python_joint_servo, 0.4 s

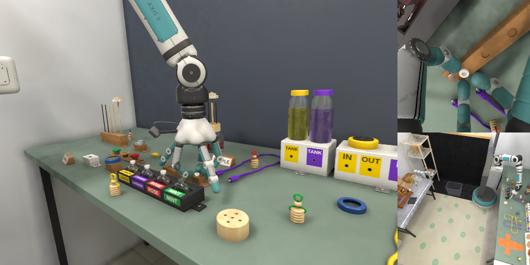R joints 45 54 97 2 29 -37, 443 -372 20, 0 0 -100, 99 -17 0, 21, tips 0 -19 133, 112 -37 129, 11 15 133, -11 15 133, -113 -36 129. Torso joints 764. Base. Camera 50 -743 249, 72 66 -21, 66 -75 -5
arm.servo_j([0.794, 0.947, 1.696, 0.027, 0.504, -0.645])
arm.gripper.move(0.021)
arm.move_thumb(0.000, -0.019, 0.133)
arm.move_index(0.112, -0.037, 0.129)
arm.move_middle(0.011, 0.015, 0.133)
arm.move_ring(-0.011, 0.015, 0.133)
arm.move_little(-0.113, -0.036, 0.129)
torso.move(0.764)
base.move(0.000, 0.000, 0.000)

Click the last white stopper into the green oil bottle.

arm.servo_j([0.794, 0.947, 1.695, 0.027, 0.505, -0.645])
arm.gripper.move(0.009)
arm.move_thumb(0.000, -0.012, 0.133)
arm.move_index(0.113, -0.037, 0.129)
arm.move_middle(0.007, 0.010, 0.133)
arm.move_ring(-0.007, 0.010, 0.133)
